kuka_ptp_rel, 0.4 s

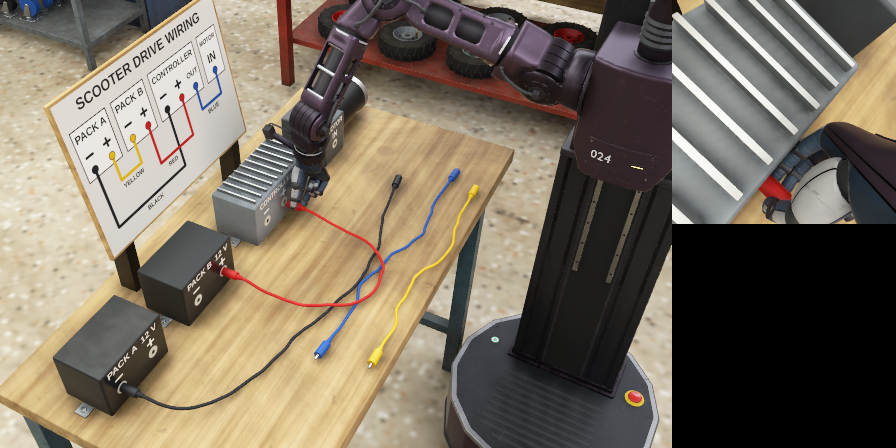R joints -20 114 -38 94 -62 35 -18, 299 -554 43, 58 -1 -81, -81 -11 -58, 12, tips 13 28 103, 20 53 105, 5 52 105, -9 36 47, -18 35 43. Torso joints 661. Base. Camera 1261 105 1072, -63 -37 -68, -50 86 0

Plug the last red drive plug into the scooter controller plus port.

PTP_REL {A1 0.00, A2 -0.53, A3 0.29, A4 -0.91, A5 0.17, A6 0.56, A7 -0.68}
GRIP(0.0)
